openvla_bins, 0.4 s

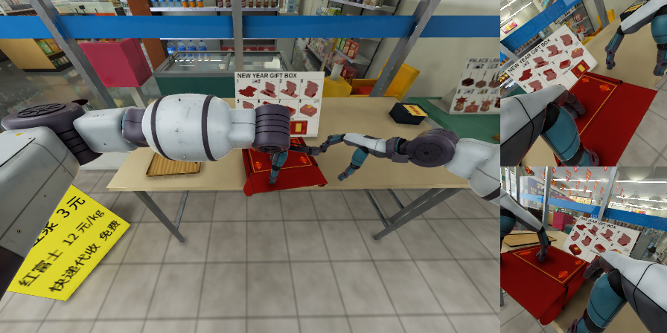R 302 -17 612, -39 56 73, -36 -82 44, 104, tips 21 -4 153, 30 120 155, 6 120 154. L 87 4 584, -2 71 71, -24 68 -69, 86, tips 21 -5 153, 29 -111 155, 6 -111 155. Base. Head 0 48. Camera 1345, 0 -67 -74

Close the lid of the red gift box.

118 124 127 154 111 100 222 128 128 128 128 128 128 128 128 128 128 128 128 128 128 128 181 128 128 128 129 128 127 128 129 128 128 128 128 128 128
